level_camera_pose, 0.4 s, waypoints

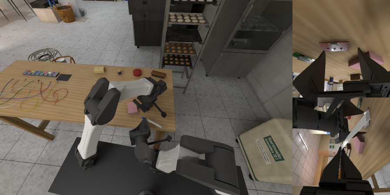R -4 549 265, -23 5 97, -5 100 -6, 1. L 6 627 396, -29 89 35, -65 9 -76, 75. Camera 648, 0 80 60, 100 0 0
R499637316477505597495600494001 L502657349471589535435509424075

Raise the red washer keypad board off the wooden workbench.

R499637316477505597495600494000 L502655350476587543436519425075
